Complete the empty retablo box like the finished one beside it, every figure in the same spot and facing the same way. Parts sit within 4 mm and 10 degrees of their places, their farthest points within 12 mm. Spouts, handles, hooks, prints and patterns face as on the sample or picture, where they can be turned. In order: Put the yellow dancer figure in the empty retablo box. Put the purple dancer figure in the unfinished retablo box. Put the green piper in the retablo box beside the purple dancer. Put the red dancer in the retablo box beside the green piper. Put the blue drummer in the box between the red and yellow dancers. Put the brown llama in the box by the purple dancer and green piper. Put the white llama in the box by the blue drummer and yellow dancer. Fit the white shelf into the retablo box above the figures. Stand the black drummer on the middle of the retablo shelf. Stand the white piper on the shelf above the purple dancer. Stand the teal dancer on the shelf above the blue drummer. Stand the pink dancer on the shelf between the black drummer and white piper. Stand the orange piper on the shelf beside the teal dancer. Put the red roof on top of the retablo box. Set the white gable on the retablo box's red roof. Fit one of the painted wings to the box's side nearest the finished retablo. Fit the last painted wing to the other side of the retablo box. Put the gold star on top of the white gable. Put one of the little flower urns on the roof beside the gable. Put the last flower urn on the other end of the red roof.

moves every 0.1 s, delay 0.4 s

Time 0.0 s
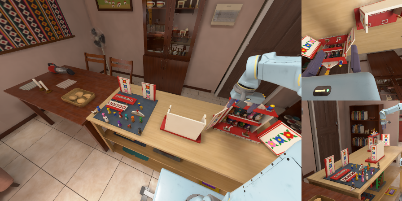C543 R597590335499600500407500536072e566520262 E522543

hold
R500497500500499499500
R500492500499498498500
R497487499499495496500
R492484497499492494500
R485483493498490491500
R478485491498488490500
R471488490498486489500
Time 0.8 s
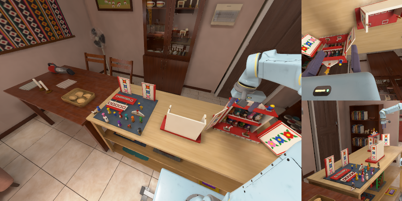C543 R597588335502600499406502534072e566520261 E522543

R468491488497486489500
R466494487497486489500
R464497487498486488500
R463498487498486489500
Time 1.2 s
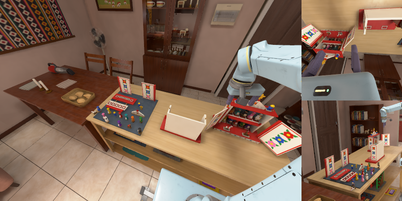C543 R589581332516599498403516517072e561519256 E522543

R463498487498486489500
R463498487498486489500
R463497487498485489500
R464497487498485490500
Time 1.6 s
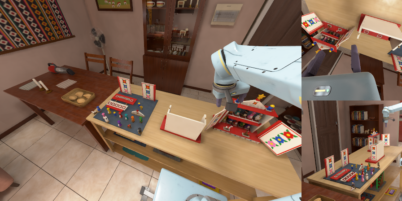C543 R574578326533594500406533495072e556518246 E522543

R465498486499485490500
R466498487499485490500
R466497487498485490500
R466497487498485490500
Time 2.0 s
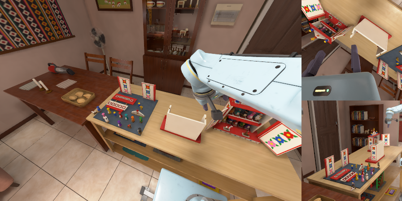C543 R557577320548587507416548474072e552518239 E522543

R466497486499485490460
R467497486499485491460
R468497487499485491460
R467497487499485490469
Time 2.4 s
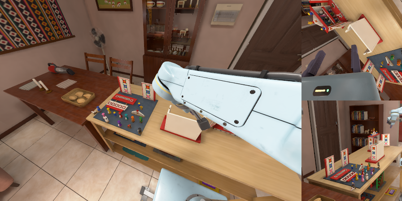C543 R542576313558579518433560455072e551518235 E522543

R467498487499485490500
R467498488499484491500
R467497489499484491500
R468497491499485491500
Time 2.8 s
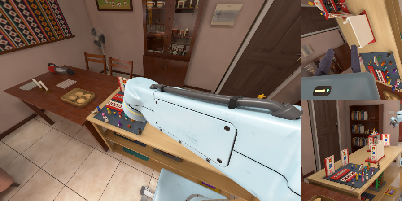C543 R528574307564570532455568442040e550518234 E522543

R468499493499485491500
R469499494499484491500
R469499495500484491500
R469499497500484490500
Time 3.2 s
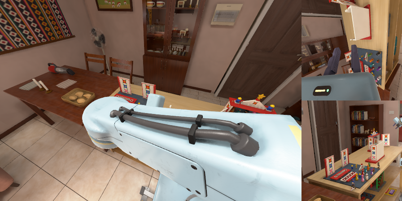C543 R513573302564561547481572433029e549518239 E522543

R469500498499484490500
R469500499499484491500
R470500499500484491500
R470500501500484491500
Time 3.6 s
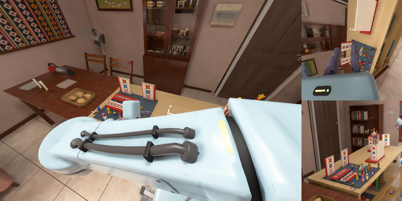C543 R499573299559552562508572431029e545519250 E522543

R470500502500484491500
R471501504499484491500
R471501505500484491500
R479501505500489494500
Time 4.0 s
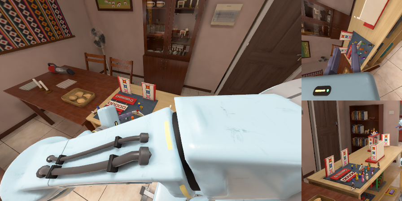C543 R486573298549545575535569436029e538521259 E522543

R490501502500495497500
hold
hold
R489501505500493497500
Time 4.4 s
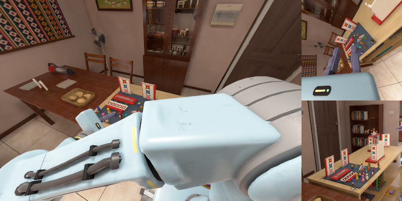C543 R473573300536539585558562447029e532523263 E522543

R478502510500486493500
R473503514500484491500e492506514
R475504517500484491500
R476505522500484491500
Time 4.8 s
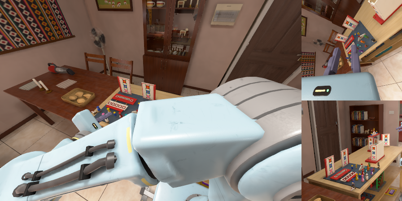C543 R471573300534539586561561449029e530524264 E522543

R478505525500484490500
R480507531500484490500
R482508537501484491500
R483509542501484491500e505509527
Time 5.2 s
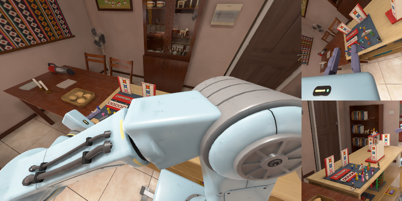C543 R460575307517535592579552466029e527526269 E522543

R484509544501483491500e507511529
R485510546501483491500e509511529
R486510546501484491500e508513529
R485511547500484491500
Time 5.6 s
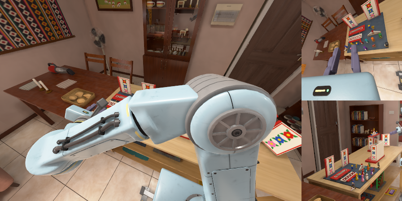C543 R451578321499533594591539487029e526529276 E522543

R485511546500484491500
R485510545501484491500
R485511545501484491500
R486515546501484491500e506525533
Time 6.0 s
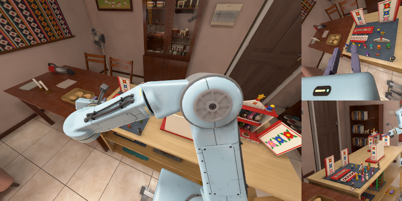C543 R444582341481534592596526510029e529534289 E522543

R486520546501484491500e504529535
R486528543501486493500e500532533
R486535538500488494500e496534530
R487542531500491495500e492535527
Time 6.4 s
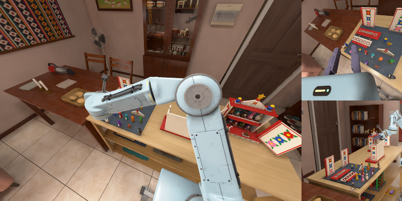C543 R437587361465537586594512533029e531542302 E522543

R489546524500495497500e490535523
R491549518e489535520
R493551514500499500500e489535518
R493552512e489536517
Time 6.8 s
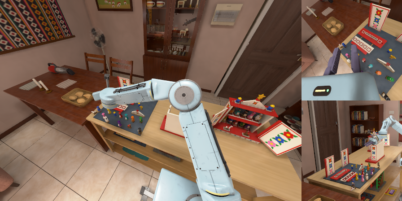C543 R430600378453540578586502551029e531556316 E522543

R492552512e488537515
R493551512e488538513
R494550511e488539511
R494544509e489535508
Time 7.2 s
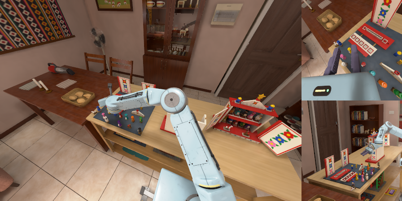C543 R426622386451541577584500554029e526571325 E522543

R495536508e491530506
R497524506
R498515503
R499507501
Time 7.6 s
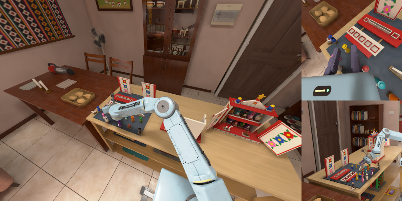C543 R423644391451541577584500554029e521588331 E522543

hold
hold
hold
hold
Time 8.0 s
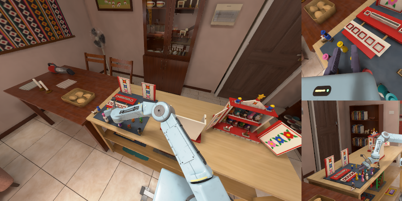C543 R422654393451541577584500554029e518598332 E522543

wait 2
R496501501499500499500
R492503502497500498500
R487506502494500496500
R483507503492500495500
R480508504491500495500
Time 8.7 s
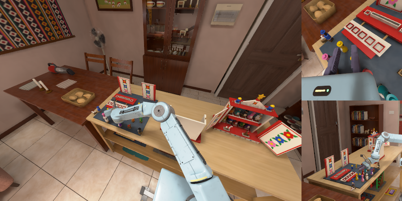C543 R421655393451541577584500554029e517598333 E522543

R481509504492500495500
R486510504494500496500
R491510504496500498500
R495509504
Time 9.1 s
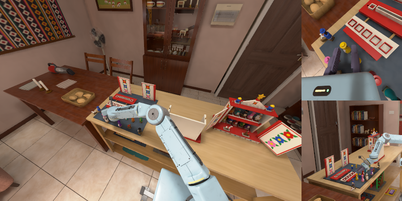C543 R415657394454552572584500554029e511600330 E522543

R496508503
R497507501
R498505501
R499502501
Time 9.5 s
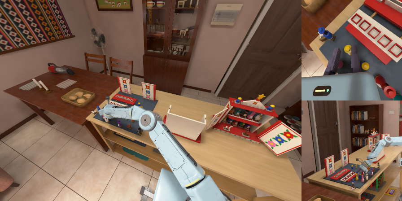C543 R409662396457559568584500554029e502607326 E522543

hold
hold
R500500500500500500471
hold
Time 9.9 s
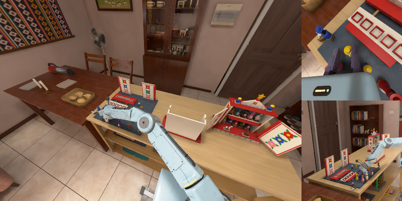C543 R408664397457559568584500554029e499610325 E522543

hold
hold
hold
hold
hold
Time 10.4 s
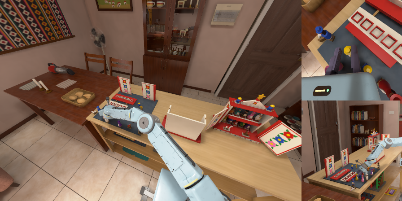C543 R408664397456559568584500554022e499610325 E522543

R500497500
R500494500
R500490500
R500487500
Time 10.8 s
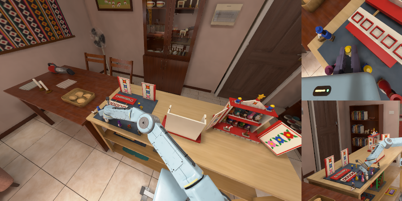C543 R408664397456559568584500554013e499610325 E522543

R500488500e503495501
R500492500
hold
hold
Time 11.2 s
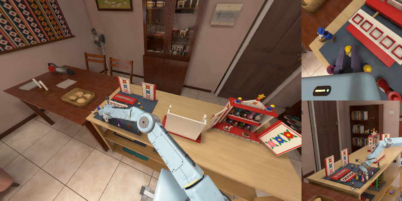C543 R408662397456559568584500554013e499609325 E522543

R500500500
hold
R500499500
R500495500500502500500
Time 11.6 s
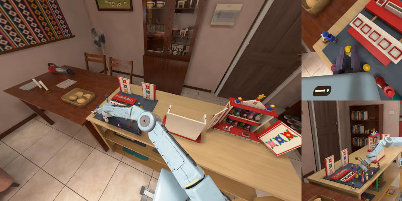C543 R408658397456559568584500554013e500607325 E522543

R501491500500504500500
R502484500500508500500
R504478501500511500500
R509472501500514500500
R516469503500517500500
R523471503500518500500
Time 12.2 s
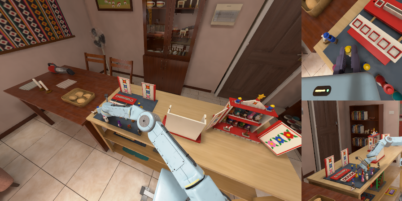C543 R408656397458559569586500551013e500606324 E522543

R530475504500518499500e505480498
R540479506500518499500
R548483506500518500500
R552487505500518500500
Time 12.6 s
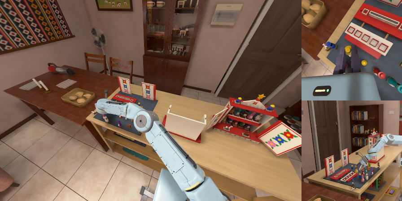C543 R412645398473559576595500533013e496599321 E522543

R553490506500517500500
R554492506500517500500e523480505
R553493504500518500500e521484504
R552494503499519499500e517486502
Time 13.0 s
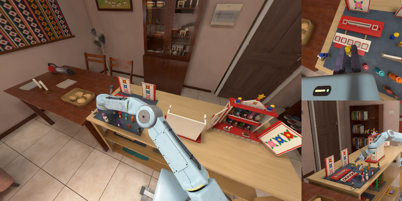C543 R429635400495559580600500506013e502588321 E522543

R550495502499519499500e515488501
R547496502500518500500
R546497501500518500500
R545497501500518500500
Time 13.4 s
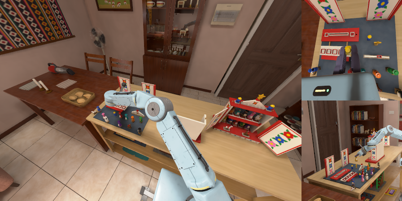C543 R452631403516559579598500480013e512578322 E522543

R545498500500518500500
R545498499500518499500e513496503
R544499498500518500500
R545501498499518500500
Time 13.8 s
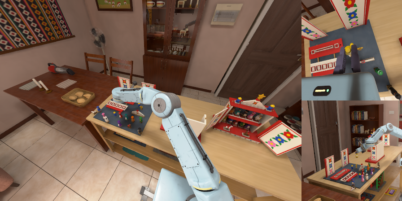C543 R474629404538559571588500453013e518573323 E522543

R544501498499518499500
R543501497500518500500
R543502496500518500500e515500505
R543504494500518500500e515502506
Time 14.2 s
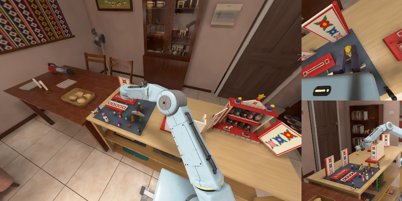C543 R494628404556559558572500431013e524571324 E522543

R542506494500518499500e514503506
R539506493500518499500e513504506
R539507493500518500500
R538509492500518500500
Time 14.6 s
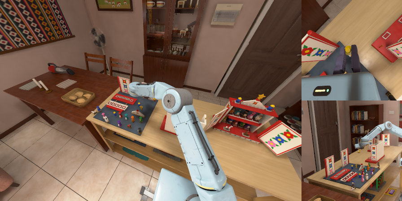C543 R513629403570559540551499414013e529570326 E522543

R537509491500518500500
R535510490500518500500
R535511490500518500500
R533512489500518500500
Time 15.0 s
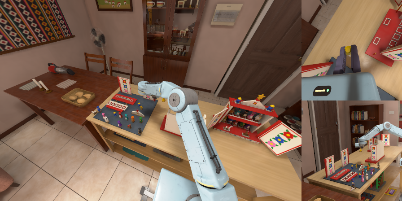C543 R531632400579559520525499403013e536572328 E522543

R532513487500518500500e519510507
R529513485500518499500
R526512483500518500500
R522512479500518500500
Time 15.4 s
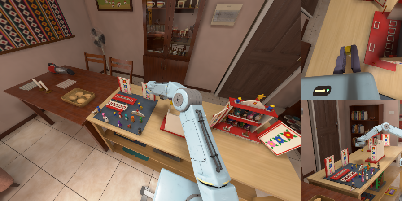C543 R547636396581559497498499400013e541574331 E522543

R521512476500518500500
R517512473500518500500
R514512470500518500500
R510512466500518500500e525497499
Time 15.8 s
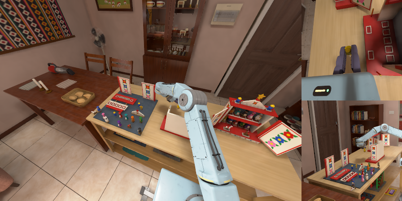C543 R560642389577558475470499405013e549578333 E522543

R507511464499518500500
R504511461500518500500
R502511461500518500500
R501509465500516500500
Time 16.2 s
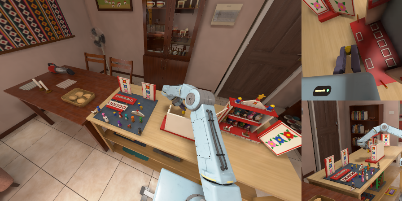C543 R568647378568558455445499416013e557577334 E522543

R500508471500513500500e524498494
R500505480500508500500e519500496
R501503488500505501500e511500498
R500502495e505500499
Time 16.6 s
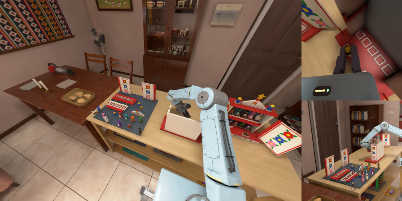C543 R570652361553558438425499434013e569575331 E522543

R500501498500501500500
hold
hold
hold
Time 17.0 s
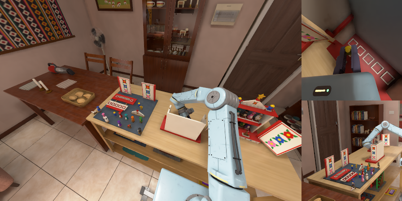C543 R571654351544558431416499445013e577574329 E522543

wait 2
R502501497
R504502492
R508502487
R510503484
R508503486
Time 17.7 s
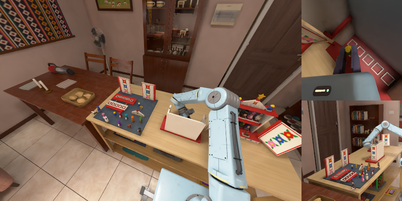C543 R571655351544558431416499446013e578574329 E522543

R505502490
R503500495
hold
hold
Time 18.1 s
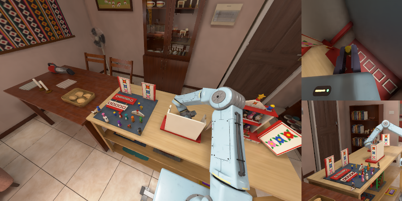C543 R574656346544558431416499446013e581572327 E522543

hold
hold
hold
hold
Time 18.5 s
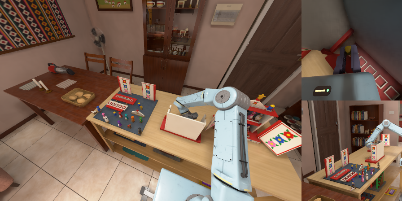C543 R576656343544558431416499446013e583571326 E522543

R500503500499500501500
R500505500
R500506500
R500506500
R500507500
R500507500
R500505500
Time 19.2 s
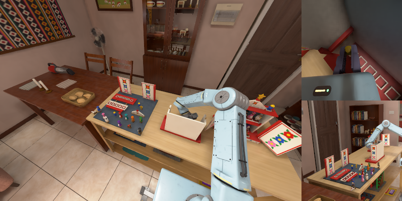C543 R576658343543558430416498446013e584572327 E522543

hold
hold
R500501500500500501510
R500501500500500501507
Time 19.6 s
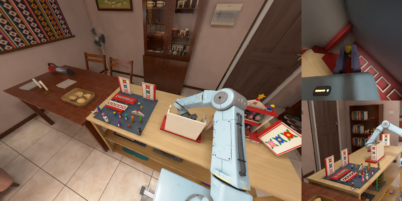C543 R576660343543558431416499446013e584574328 E522543

hold
hold
R500500501
R498497502
R495494506
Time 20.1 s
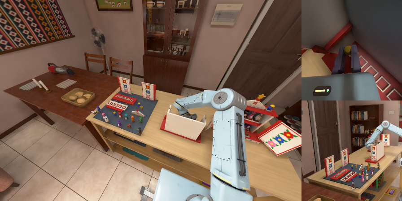C543 R576660343543557430416498446020e584574328 E522543

R492491510
R493491511
R495492509
R497495505e499500501
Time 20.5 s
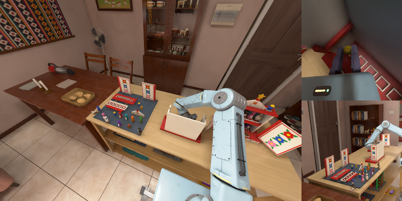C543 R575660344543558430416498446020e583574328 E522543

hold
hold
hold
hold
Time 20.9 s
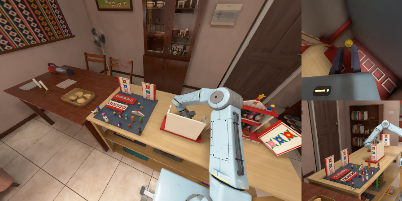C543 R572656348543558431416498446020e579573329 E522543

R501497503
R503492507
R504483511500499499500
R504474513
R502463511
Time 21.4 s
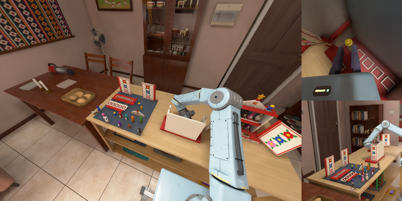C543 R572656348543558430416498446020e580574329 E522543

R501455507499499500500
R498451502499499499500e485474485
R496450499499499499500e485473483
R495452497e484474483
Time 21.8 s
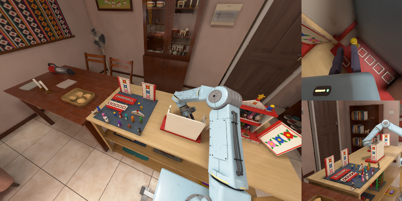C543 R573649353544557431416498446020e576570328 E522543

R494453496e483475483
R494462495500501500500
R496471495501501501500
R499484493
